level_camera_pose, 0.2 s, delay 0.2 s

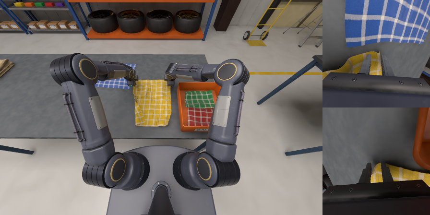R 67 609 617, 0 87 50, 0 50 -87, 23. L -206 609 616, 1 87 50, 0 -50 87, 24. Base. Head 0 58. Camera 1452, 0 85 53, 100 0 0
R517652404500587550500550413023 L448652404501587550500450587024 B500500500 E500500

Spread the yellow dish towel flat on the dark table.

R517653406500593537500537407024 L448652407500593537500463593025
